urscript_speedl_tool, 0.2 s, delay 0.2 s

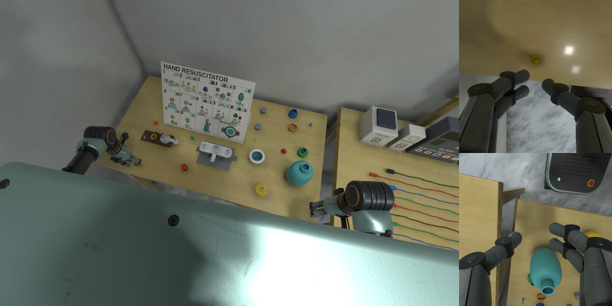R 313 687 100, 0 100 0, -100 0 4, 35, tips 0 -27 146, 12 25 146, -12 25 146. L -424 813 324, 0 100 0, 98 0 -20, 16, tips 0 17 145, 12 -16 147, -12 -16 147. Base. Camera 1605, 0 91 42, 100 0 0

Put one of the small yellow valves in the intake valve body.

speedl(in_tool([-0.002, -0.001, 0.001, 0.00, 0.00, 0.00]), a=5) # right
rq_move(184) # right
set_thumb([0.000, 0.000, 0.000]) # right
set_index([0.000, 0.000, 0.000]) # right
set_middle([0.000, 0.000, 0.000]) # right
speedl(in_tool([0.011, 0.003, 0.079, 0.00, 0.00, 0.00]), a=5) # left
rq_move(222) # left
set_thumb([0.000, 0.000, 0.000]) # left
set_index([0.000, 0.000, 0.000]) # left
set_middle([0.000, 0.000, 0.000]) # left
set_base([0.000, 0.000, 0.00])
